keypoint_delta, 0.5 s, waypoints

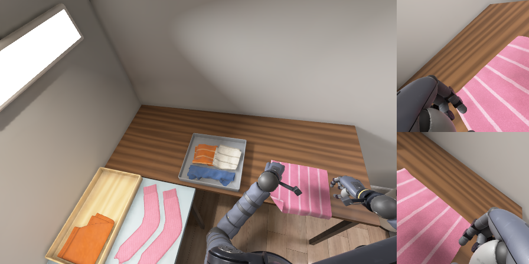R 475 901 322, -14 98 11, 7 -11 99, 16, tips 15 25 125, 15 68 126, 7 44 74, -10 40 66, -21 40 59. L 251 901 395, 11 99 6, -50 11 -86, 16, tips 15 -25 124, 15 -69 125, 7 -44 75, -10 -40 66, -22 -39 59. Base. Camera 972, -11 78 61, 99 14 0

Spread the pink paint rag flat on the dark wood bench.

R501538603498489441497507432t500500500i500500500m500500499r500500500l500500499 L551538581446487453457508456t500500500i500500500m500500499r500500500l500500500 B500500500
